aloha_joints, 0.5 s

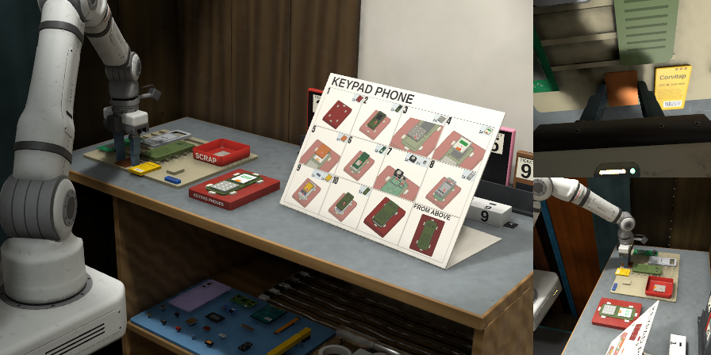R joints -32 28 102 0 51 33, 508 282 21, 0 0 -100, -2 -100 0, 42. Torso joints 345. Camera -701 -1145 665, 72 59 -35, 64 -77 1
[-0.561, 0.486, 1.776, 0.001, 0.882, 0.576, 0.38, 0.345]

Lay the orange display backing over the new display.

[-0.473, 0.398, 1.779, 0.001, 0.966, 0.488, 0.33, 0.345]
